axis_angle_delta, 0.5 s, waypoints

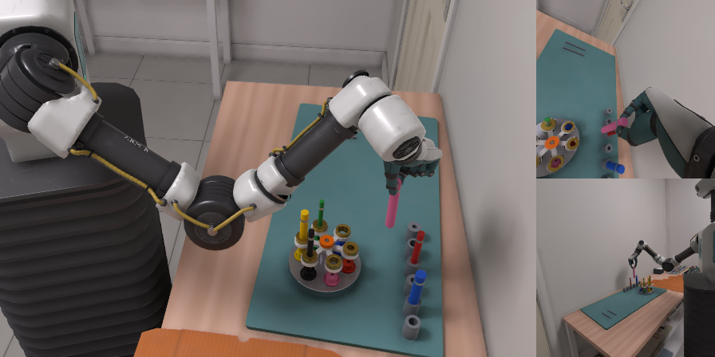R 582 -294 246, 1 0 -100, 77 64 1, 5, tips 15 31 124, 17 57 126, 6 44 63, -10 41 57, -22 41 51. Base. Camera 191 -969 970, 16 70 -69, 97 -23 0

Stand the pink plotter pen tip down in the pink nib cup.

position: -10.1 -2.0 -2.0; rotation: 0.64 0.77 -0.04 1.5; gripper: 0.0; thumb: 0.2 1.4 -0.4; index: 0.2 -1.4 -0.5; middle: 0.0 0.0 0.0; ring: 0.0 0.1 -0.1; little: 0.0 0.1 0.0
base: 0.0 0.0 0.0
